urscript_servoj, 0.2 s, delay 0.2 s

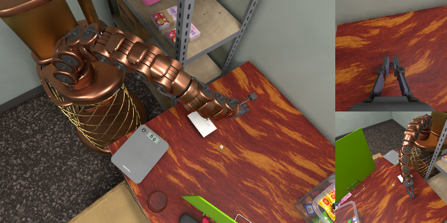R joints -48 21 12 15 -131 -12 -91, 612 563 62, 13 73 -67, 98 -18 0, 10. Torso joints 499. Camera 724 61 914, -32 21 -92, 55 83 0
servoj([-0.8383, 0.3657, 0.2058, 0.2571, -2.2816, -0.2150, -1.5869])
rq_move(228)
set_torso([0.499])

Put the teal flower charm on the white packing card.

servoj([-0.8535, 0.2898, 0.1946, 0.3430, -2.2123, -0.0877, -1.4707])
rq_move(235)
